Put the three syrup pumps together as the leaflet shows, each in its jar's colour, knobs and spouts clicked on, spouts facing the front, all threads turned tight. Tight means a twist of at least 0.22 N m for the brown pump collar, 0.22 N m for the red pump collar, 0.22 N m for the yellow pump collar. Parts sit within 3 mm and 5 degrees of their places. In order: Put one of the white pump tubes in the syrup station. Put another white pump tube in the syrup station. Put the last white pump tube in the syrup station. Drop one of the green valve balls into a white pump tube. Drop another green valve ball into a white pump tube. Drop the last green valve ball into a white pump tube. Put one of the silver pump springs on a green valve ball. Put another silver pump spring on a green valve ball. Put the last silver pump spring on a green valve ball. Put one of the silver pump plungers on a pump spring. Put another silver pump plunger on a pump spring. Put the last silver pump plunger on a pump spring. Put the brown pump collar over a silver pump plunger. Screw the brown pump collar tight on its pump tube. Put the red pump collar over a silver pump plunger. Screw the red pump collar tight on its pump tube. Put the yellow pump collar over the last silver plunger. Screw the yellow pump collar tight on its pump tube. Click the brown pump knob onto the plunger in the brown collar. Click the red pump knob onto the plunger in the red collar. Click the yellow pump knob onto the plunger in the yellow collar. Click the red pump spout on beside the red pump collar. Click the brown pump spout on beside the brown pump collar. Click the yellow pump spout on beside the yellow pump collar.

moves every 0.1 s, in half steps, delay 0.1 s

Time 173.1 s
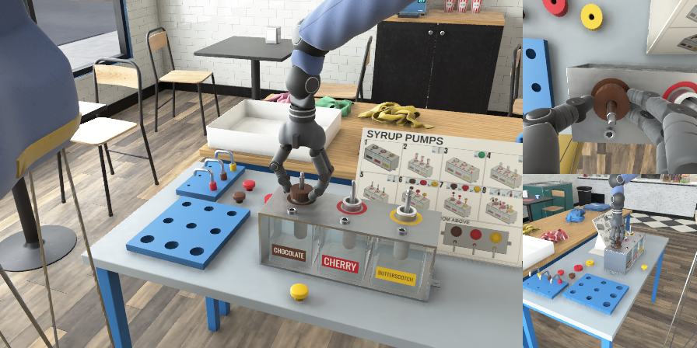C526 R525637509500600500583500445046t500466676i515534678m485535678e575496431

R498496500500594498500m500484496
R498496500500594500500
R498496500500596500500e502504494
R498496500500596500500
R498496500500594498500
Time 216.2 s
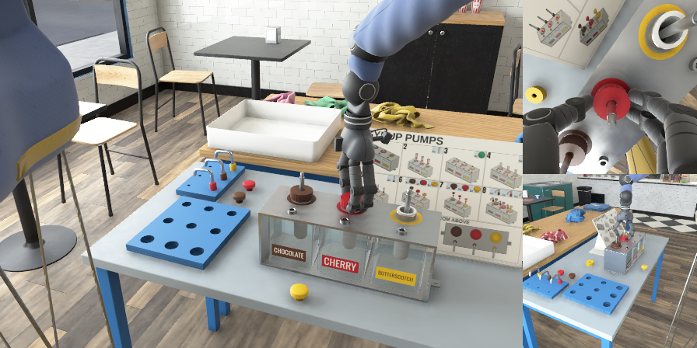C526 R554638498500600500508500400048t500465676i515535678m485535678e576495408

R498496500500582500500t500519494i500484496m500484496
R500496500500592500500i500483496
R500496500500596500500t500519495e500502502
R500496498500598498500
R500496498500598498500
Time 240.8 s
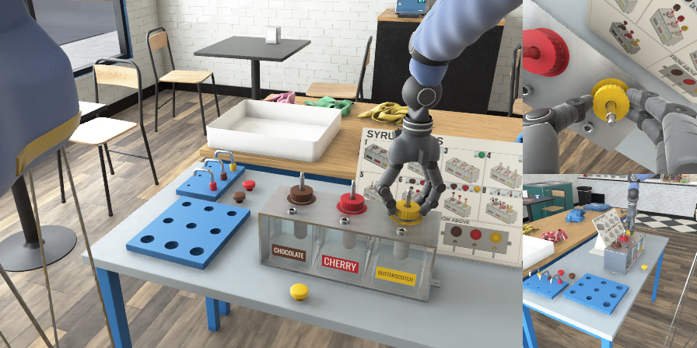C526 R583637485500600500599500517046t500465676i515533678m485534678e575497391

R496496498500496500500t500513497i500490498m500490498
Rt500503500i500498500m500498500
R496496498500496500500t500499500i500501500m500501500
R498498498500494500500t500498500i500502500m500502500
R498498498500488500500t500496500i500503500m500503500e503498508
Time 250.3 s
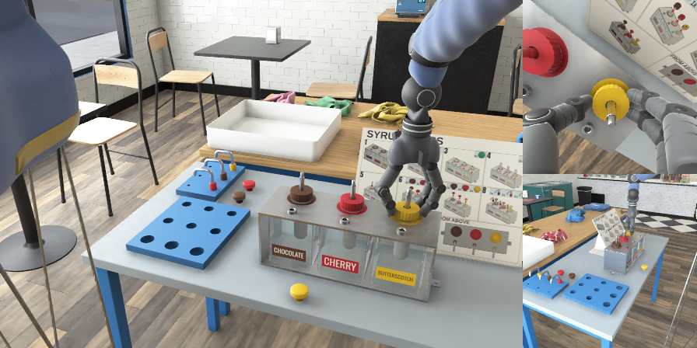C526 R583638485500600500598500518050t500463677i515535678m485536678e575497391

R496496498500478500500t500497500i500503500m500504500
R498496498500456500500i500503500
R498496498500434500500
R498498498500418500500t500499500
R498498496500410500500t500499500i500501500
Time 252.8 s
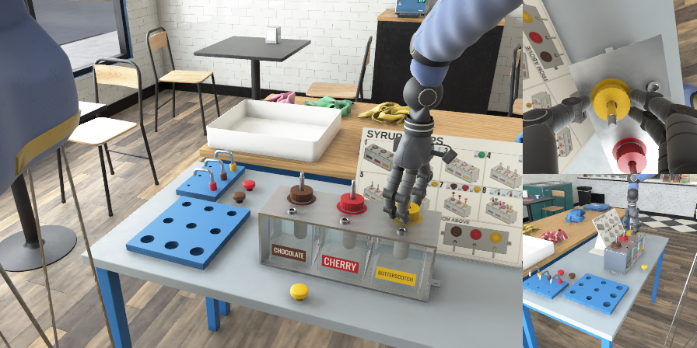C526 R584638486500600500439500420058t500459677i515540678m485540678e575497392

hold
hold
Rt500505500i500495500m500495500
R498498498500502500500
R498498498500504500500t500505500i500495500m500495500
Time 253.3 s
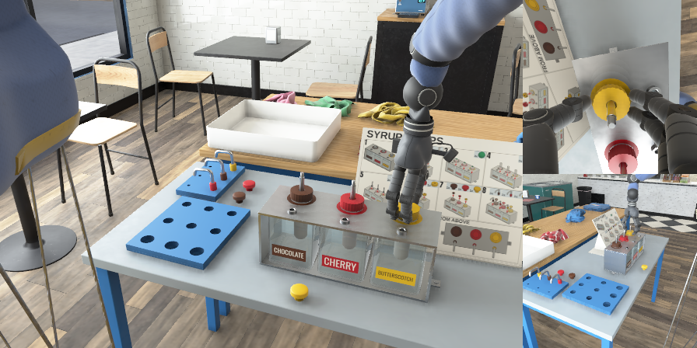C526 R584638486500600500441500420052t500462677i515537678m485537678e575497392

R498496500500506500500t500505500i500499500m500499500
R498496500500512500500t500504499i500497499m500496499
R498496498502522500500t500511497i500491498m500490498
R498496498502542500500t500517495i500485496m500484496
R498496498500564498500t500519494i500484496m500483496
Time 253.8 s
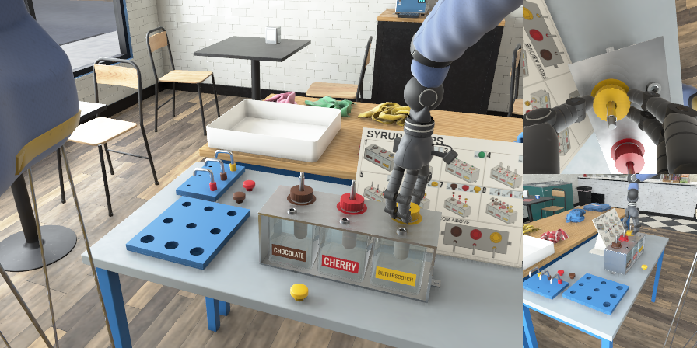C526 R584638486500600500426500432047t500465676i515535678m485536678e575497392

R498496498500582498500t500519494i500484496m500483496
R498496498500590500500
R498496498500594500500e503498508
R498496498500594498500
R498496498500598498500
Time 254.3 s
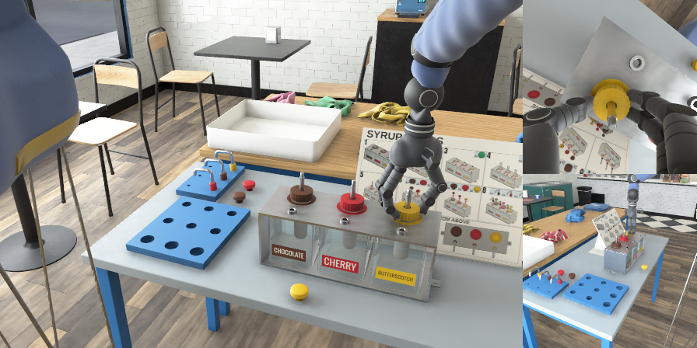C526 R584638485500600500400500507046t500466676i515535678m485535678e575497392

R498496498500596500500
R498496498500594500500
R498496498500594498500
R498496498500594498500
R498496498500594498500
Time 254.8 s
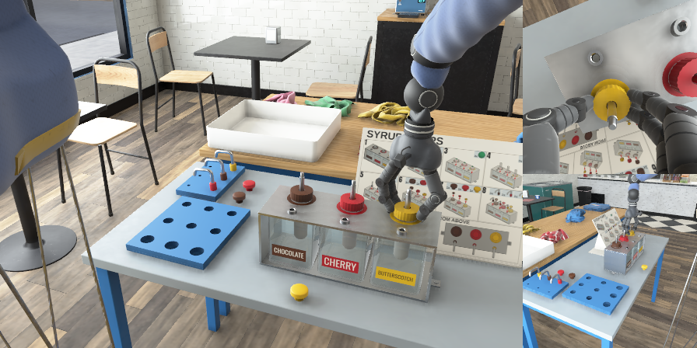C526 R584638485500600500443500582047t500466676i515534678m485535678e575497391

R498496498500594498500
R498496498500594500500
R498496498500594500500
R498496500498584498500
R498496498498572498500
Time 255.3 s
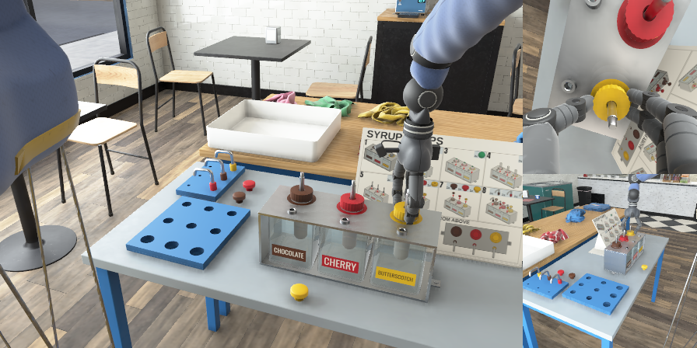C526 R583638485500600500524500597047t500465676i515534678m485535678e575497391

R498496498500558500500
R498496498500544500500
R498496498500534500500
R498496498500526500500
R498496496498516500500
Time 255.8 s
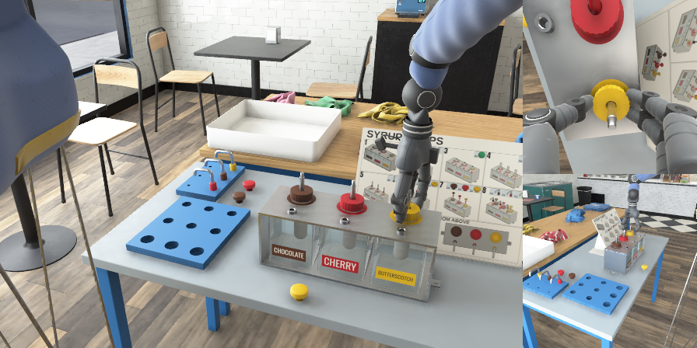C526 R583638485500600501560499580046t500465676i515534678m485534678e575497391

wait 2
R500494496t500517496i500487498m500486497
Rt500507498i500495499m500494499
Rt500499500i500501500m500501500
R498494498t500498500i500502500m500502500
R498494498t500497500i500503500m500503500
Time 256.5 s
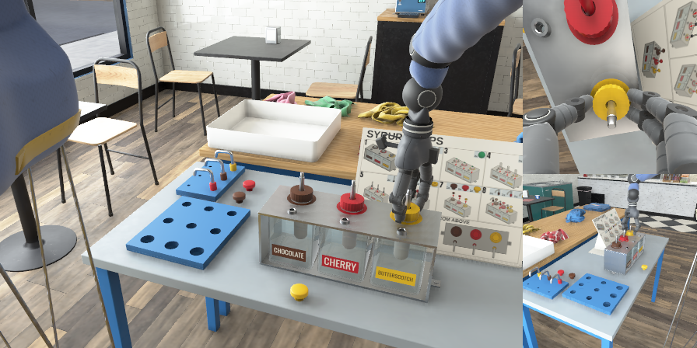C526 R583638485500600500562500579050t500463676i515536678m485536678e575498391

R498492498t500497500i500503500m500504500
R498474498t500496500i500504500
R496450498
R496422500
R494406502500498500500t500499500m500501500
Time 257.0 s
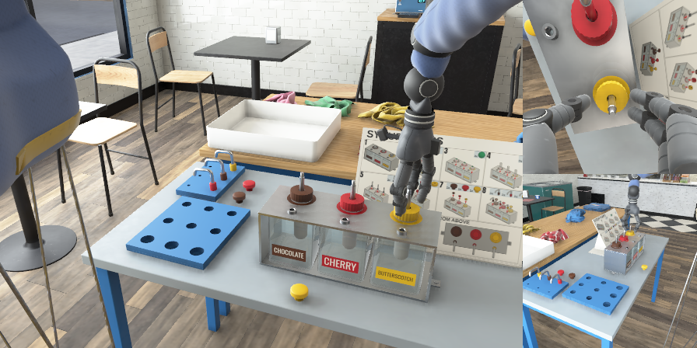C526 R583628485500600500562500578058t500459676i515540678m485540678e574495388

R485410509500488500500
R472428520500478500500
R449452542500472500500
R430474560500470500500e508514552
R419494569500468500500e509520567
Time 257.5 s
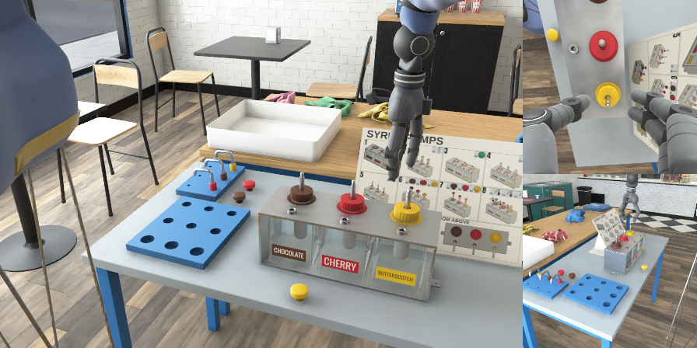C526 R573612493500600501546499589059t500459676i515540678m485540678e575493390

R417506569500466500500e506526576
R415514569500464500500e504532580
R413520567500464500500e502526580
R417526567502466500500
R419528567502466500500
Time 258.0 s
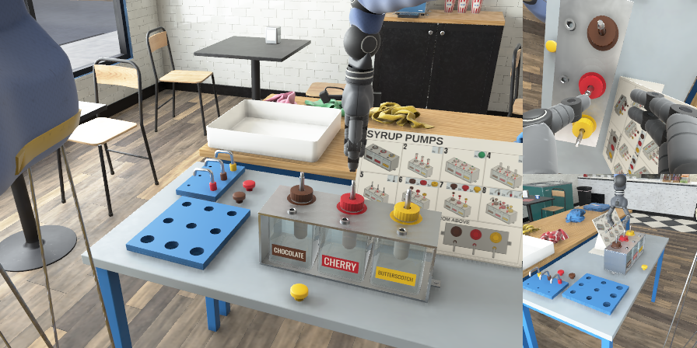C526 R552617512501600501515499599059t500459676i515540678m485540678e576500412

R419532565500466500500
R419532567500466500500
R419532567502466500500
R421534564502466500500
R421536562502466500500e479532584
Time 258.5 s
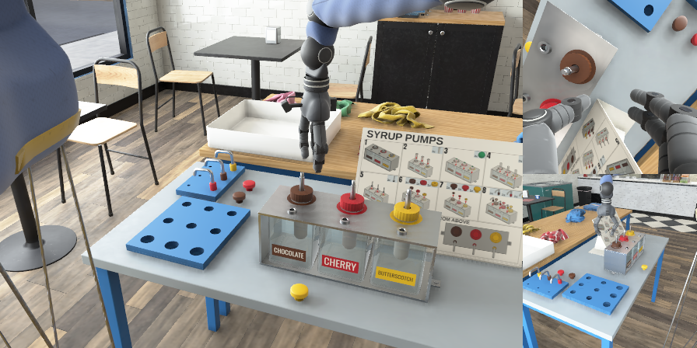C526 R530627531500600501483499598059t500459676i515540678m485540678e572511436

R421538564502466500500e475530586
R421538566502466500500e471534585
R421538564502466500500e466536583
R423540562502466500500e462536581
R423542562502466500500e458536582
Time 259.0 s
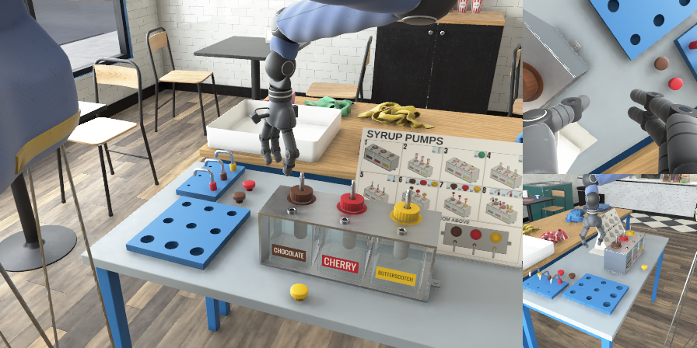C526 R510638549500600502452498588059t500459676i515540678m485540678e563519460

R422546560502466500500e456536578
R424548560502466500500e452536576
R428552558502466500500e450538572
R430556558502468500500e447538568
R438562551502468500500e447538562
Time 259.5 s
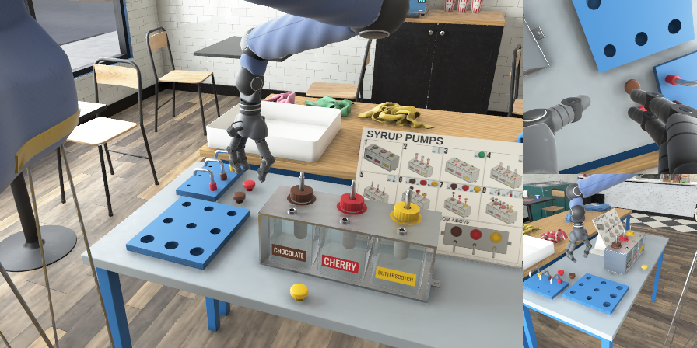C526 R490653565499600502427498568059t500459676i515540678m485540678e549529482

R447564542502470500500
R468558523502478500500
R485542509504486500500
R496520500
R498504498502498500500
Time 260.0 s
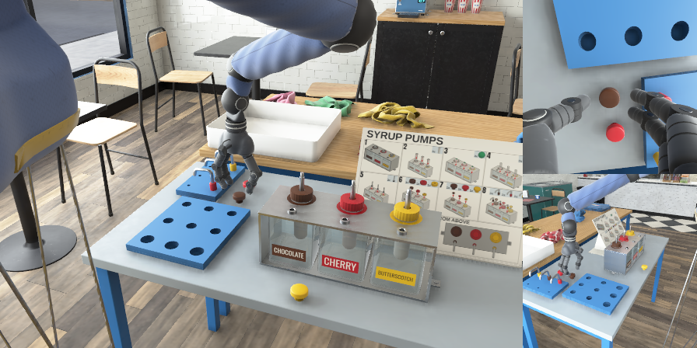C526 R483667572499600503416497554059t500459676i515540678m485540678e541536489

hold
hold
R500506500t500504500i500496500m500496500
R504516502i500495500m500495500
R504524502t500505500m500495500
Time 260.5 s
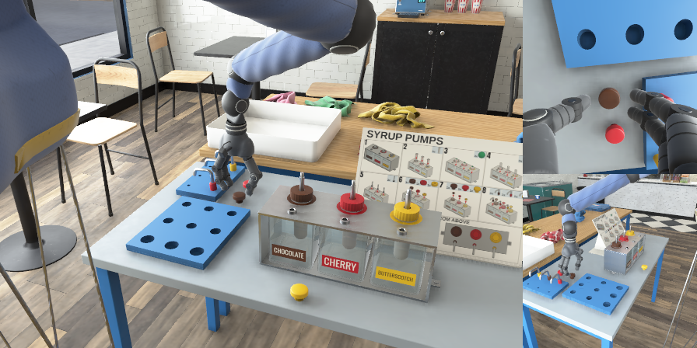C526 R483669572499600503416497554054t500461676i515538678m485538678e541537489

R502526502t500505500i500495500m500495500
R500524500t500505500i500495500m500495500
R500516500t500505500i500495500m500495500
Rt500505500i500495500m500495500
Rt500504500i500495500m500495500
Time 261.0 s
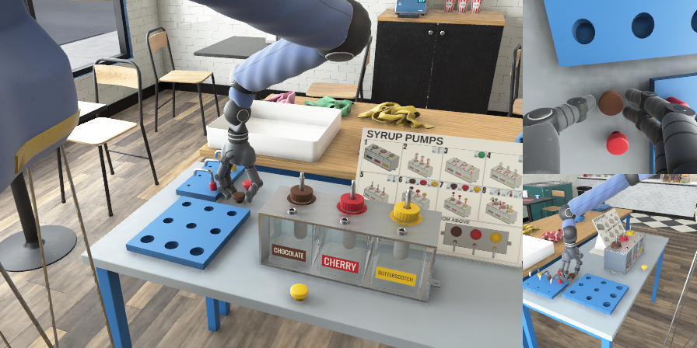C526 R484675573498600503416497554039t500469676i515531678m485530678e539540490

Rt500504500i500495500m500495500
Rt500504500i500495500m500495500
R498498498t500504500i500495500m500495500
Rt500501500i500499500m500499500
Rt500512496i500491497m500491497
Rt500524490i500482493m500482493
Rt500533485i500475490m500475490
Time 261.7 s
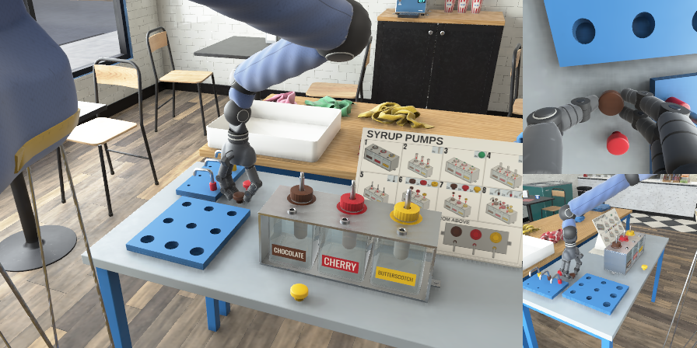C526 R484675573499600503416497554028t500474676i515525678m485524678e539540490

hold
R498492498i500475491m500475490
R500474496
R501452492500498500500e516472497
R510432479
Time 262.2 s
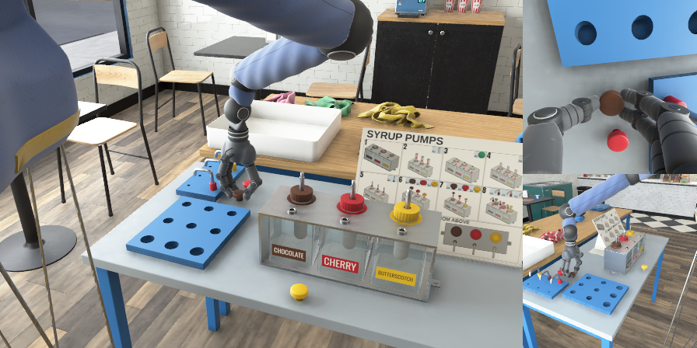C526 R485670572498600503415497553027t500475676i515525677m485524678e541537489

R519418466500496500500
R528416454500494500500
R534418445498494500500
R537424439498496500500
R539426437498496500500
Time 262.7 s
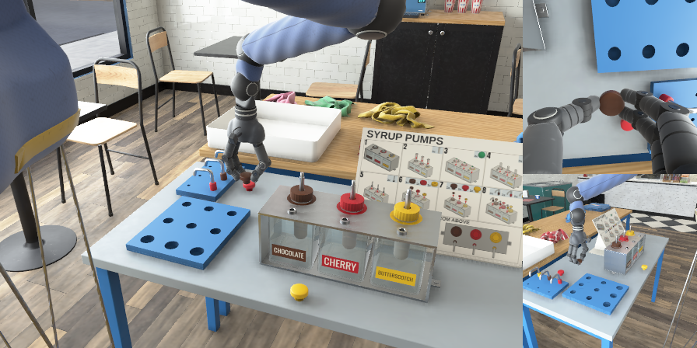C526 R493649560498600504413497550027t500475676i515525677m485524678e554525476

R541432433498494500500e547454434
R543434432498494500500e545454430
R545436430498496500500e542458424
R543438428498496500500e538458425
R543438428498494500500e536464419
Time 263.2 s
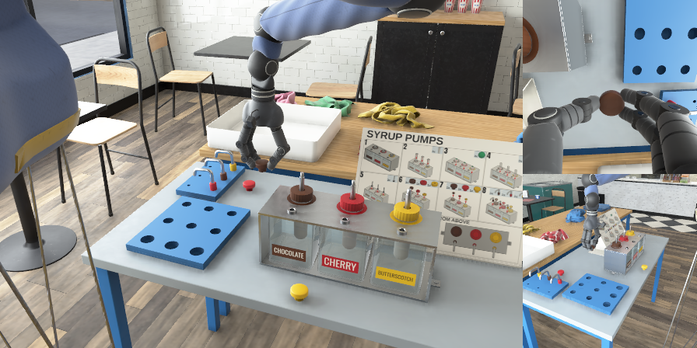C526 R505632541498600504411497546027t500475676i515525677m485524678e566513456

R545440428498494500500e532464417
R546442426498496500500
R546442426498496500500
R546448424498494500500
R546454426
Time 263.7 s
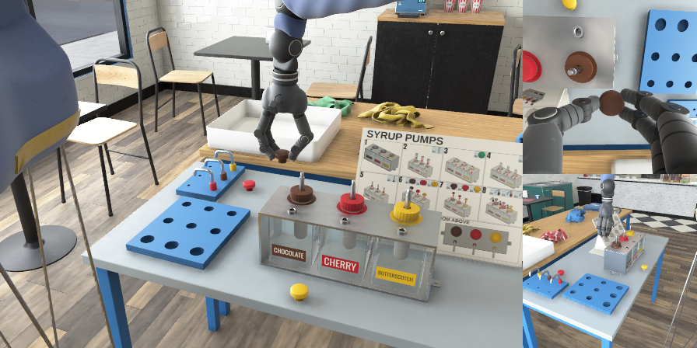C526 R518617521498600503409497541027t500475676i515525677m485524678e574503431

R541468433498496500500
R534484445
R519506466500498500500
R507518483500498500500
R500514494
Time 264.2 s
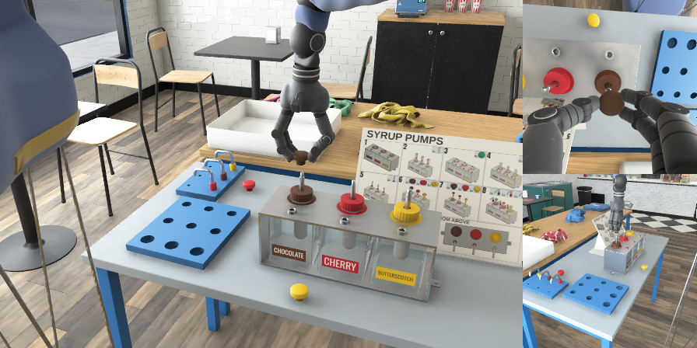C526 R525615509498600503408497539027t500475676i515525677m485524678e576500416

hold
R498498498
hold
R498498496
R500502498
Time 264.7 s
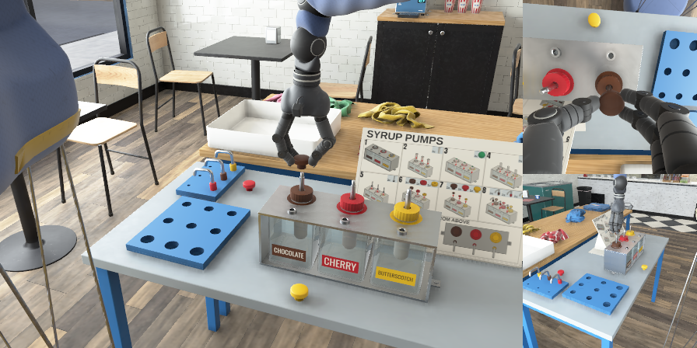C526 R526616509498600503408497539027t500475676i515525677m485524678e576500416

R500508498
R500510500
R498510500
R498510498
R496508498
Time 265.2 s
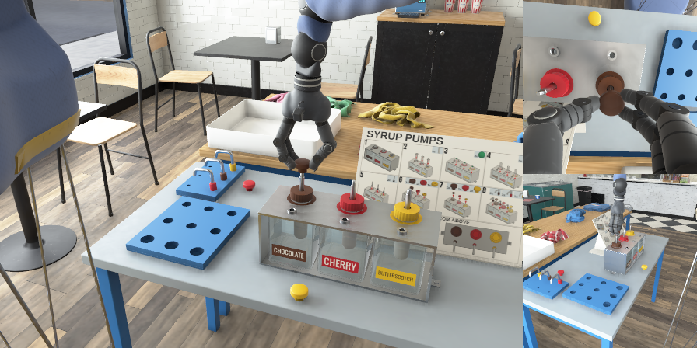C526 R526620509498600503408497539027t500475676i515525677m485524678e576501417

R496504498
hold
hold
hold
R498502498
R498510498
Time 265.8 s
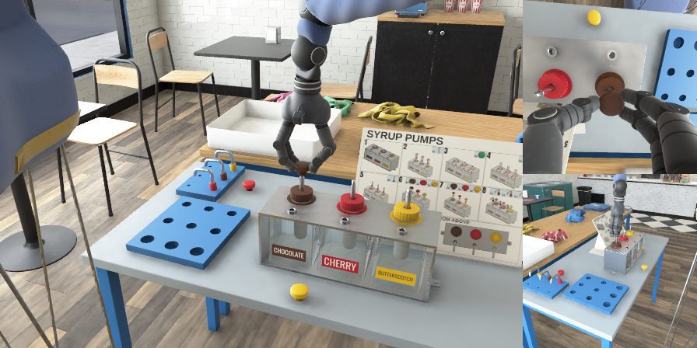C526 R526621509498600503408497539027t500475676i515525677m485524678e575502417

R498514498
R498512498
R498516498
R498522498
hold
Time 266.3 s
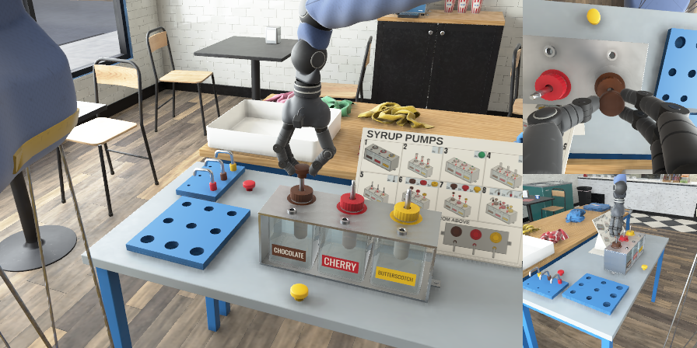C526 R526623509498600503408497539027t500475675i515525677m485524677e575503417

hold
R498508498
R498496498
R498496498
hold
hold
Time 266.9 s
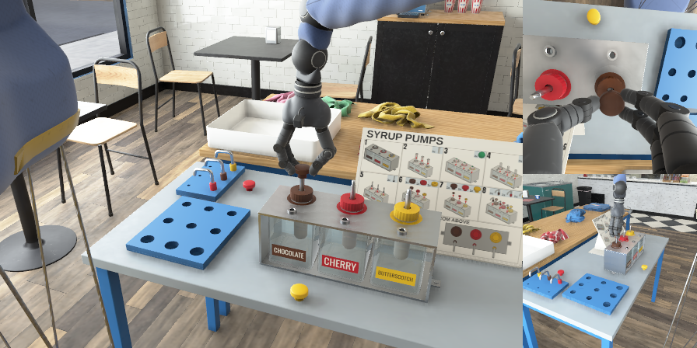C526 R526623509497600503408497539027t500475675i515525677m485524677e575503417

R496496498t500516494i500487496m500487496
R498494498t500501500i500499500m500499500
Rt500499500i500501500m500501500
Rt500498500i500503500m500503500
Rt500497500i500503500m500503500
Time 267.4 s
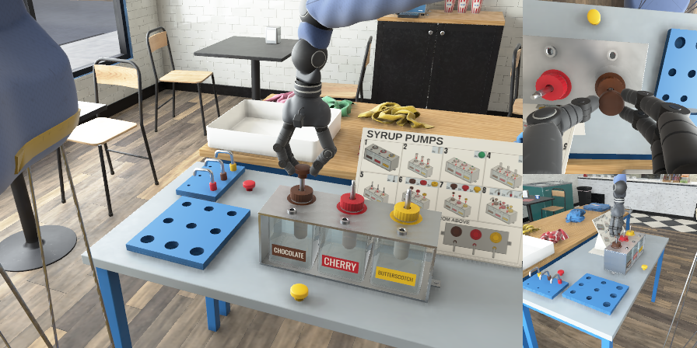C526 R526622509498600503408497539031t500473676i515527678m485526678e575502417

R496494498t500492500i500508500m500508500
R496476500t500490500i500511500m500511500e502486498
R494458504t500492500i500508500m500509500
R488454521500502500500
R479464540
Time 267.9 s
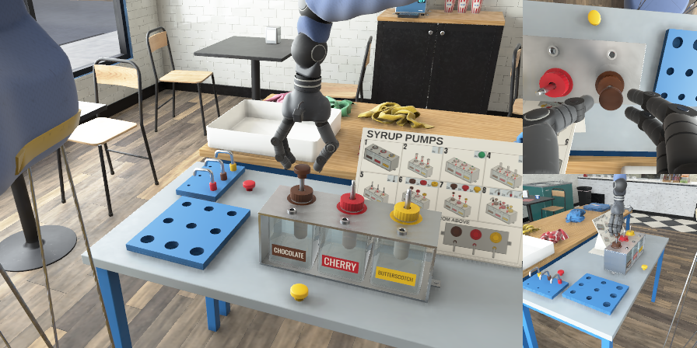C526 R526617510498600503408497539053t500462676i515537678m485537678e576500418

R467482567500504500500t500499500
R461500585500506500500
R455516590498504498500
R455526590500504498500e476514606
R455532588502504500500e474500602
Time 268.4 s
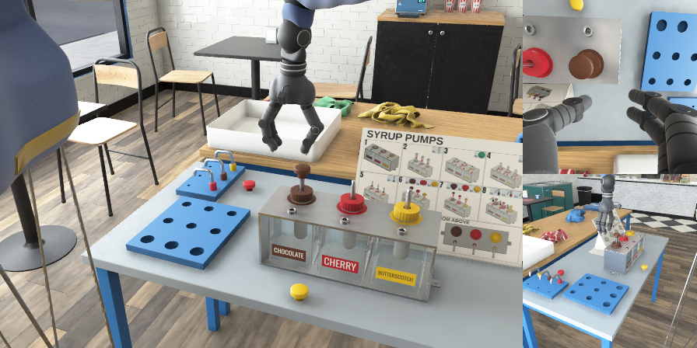C526 R517616530498600502409497542054t500461676i515538678m485538678e571504443

R459532586502504500500
R459534586502506500500
R459538586
R459542586502504498500
R459544586502504498500e454532584
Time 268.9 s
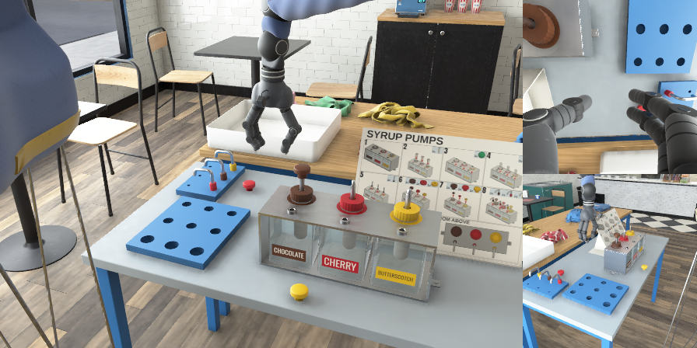C526 R506627554498600502411497546054t500461676i515538678m485538678e561510469

R458546584502504500500e452530580
R460550581502506500500e450530576
R462556577e446538572
R466560573502504498500
R467566567502504500500
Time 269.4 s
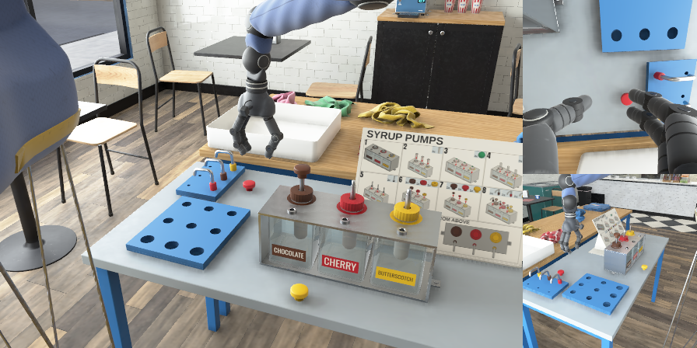C526 R496642577498600502413497550054t500461676i515538678m485538678e547518490

R469572563502504500500
R476580548502504498500e447562536
R483580533504506498500e454562526
R491566515
R496544504
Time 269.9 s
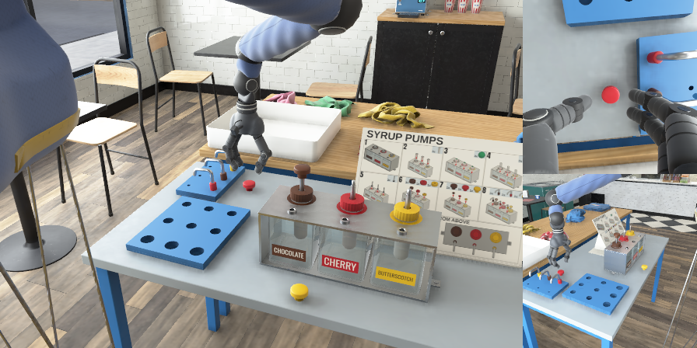C526 R490662591498600502416498554054t500461676i515538678m485538678e533532501

R500522498
hold
hold
hold
R502506502t500503500i500496500m500496500
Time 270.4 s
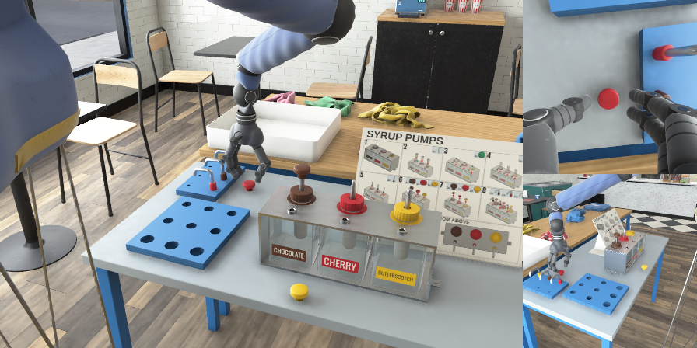C526 R490667591499600503416497554054t500461676i515538678m485538678e533534500

R506516504t500504500i500495500m500495500
R506524502i500495500m500495500
R504526502t500504500i500495500m500495500
R500522500t500504500i500495500m500495500
R500514498t500504500i500495500m500495500
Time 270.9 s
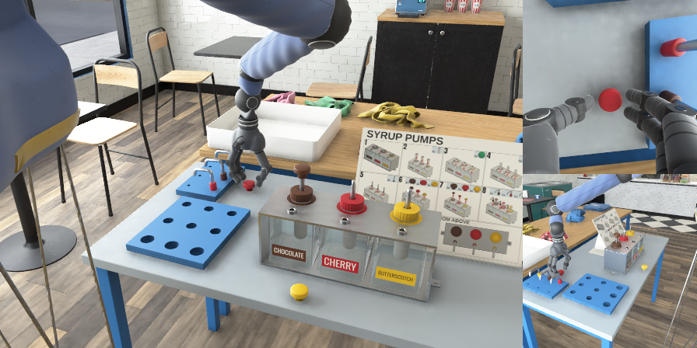C526 R491673592499600503416497553043t500466676i515532678m485532678e530537501

R498506496t500504500i500495500m500495500
Rt500504500i500495500m500495500
Rt500504500i500495500m500495500
Rt500504500i500495500m500495500
Rt500504499i500496499m500496499
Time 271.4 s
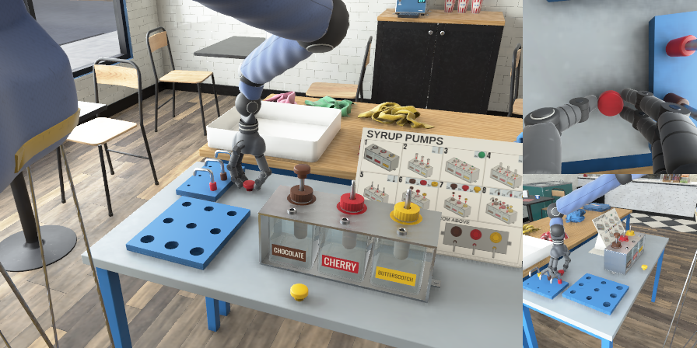C526 R491675592499600503416497554031t500471676i515525678m485525678e530538501

Rt500517494i500488495m500487495
Rt500529488i500479492m500479492
Rt500532485i500476490m500476490
R498492498t500532486i500475491m500475491
R502472494t500531486i500475490
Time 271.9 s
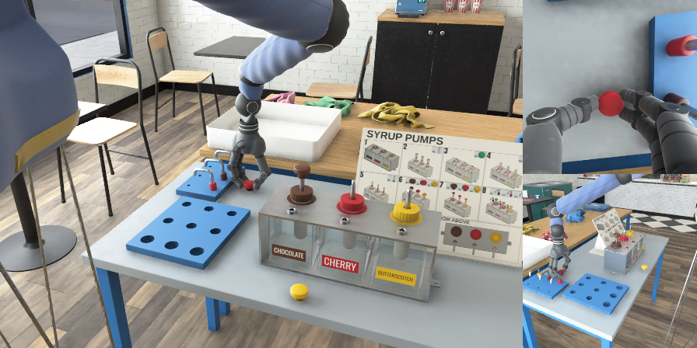C526 R491674592499600503416497554027t500474675i515523677m485524677e530538501

R505448488m500475490
R518428471500498500500e540460477
R530420451500496500500e555452462
R541418437500496500500
R545426428498496502500
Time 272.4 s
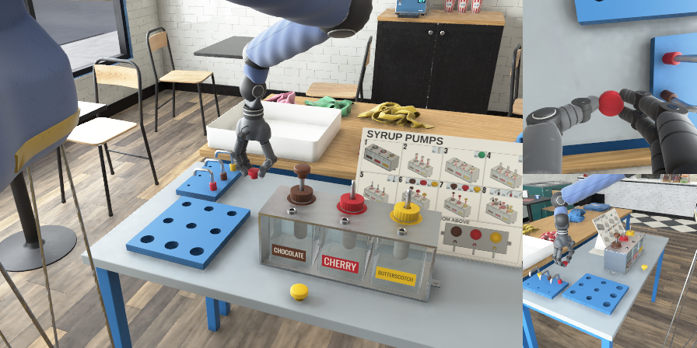C526 R498657583499600504414497552027t500474675i515523677m485524678e544527491

R548430424498496502500
R550434422498496500500
R550438420498496500500
R550440418498496500500
R554442416498494500500e548456420
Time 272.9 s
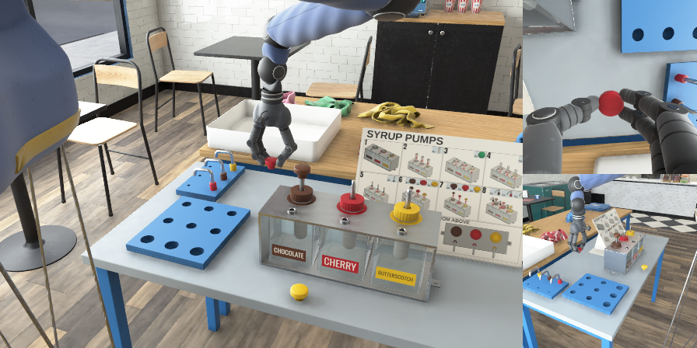C526 R512640562499600504413497549027t500474675i515523677m485524678e560517469

R554442418
R552444418498496502500
R554446416498496500500
R556448415498496500500
R554448416498496500500
